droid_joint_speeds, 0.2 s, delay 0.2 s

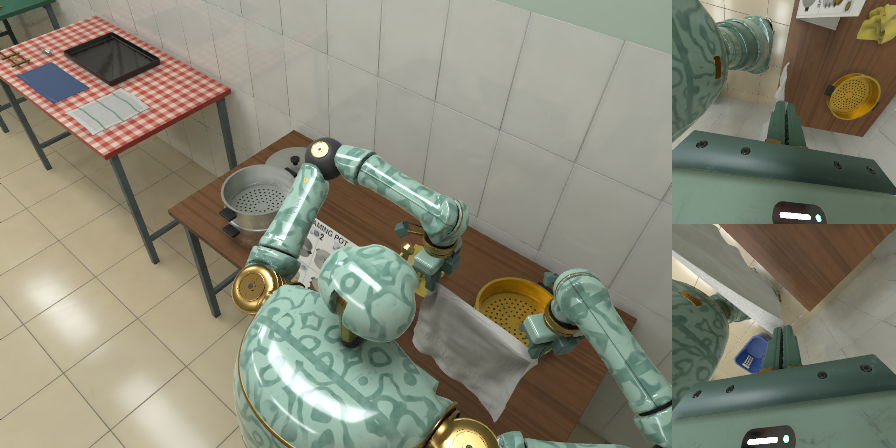R joints 99 58 -69 125 159 -131 -116, 332 -227 536, 0 10 -99, 82 -57 -6, 2. L joints 121 19 -94 110 151 -104 32, 329 25 537, -1 -1 -100, 100 0 -1, 2. Torso joints 482. Base. Camera -326 -305 1462, 50 48 -72, 68 -73 -1

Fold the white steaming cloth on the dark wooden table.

[0.05, 0.03, 0.02, 0.06, 0.03, 0.00, 0.04, 0.96, 0.08, -0.01, 0.00, 0.05, 0.02, 0.04, 0.03, 1.00, -0.095, 0.000, 0.000, 0.00]
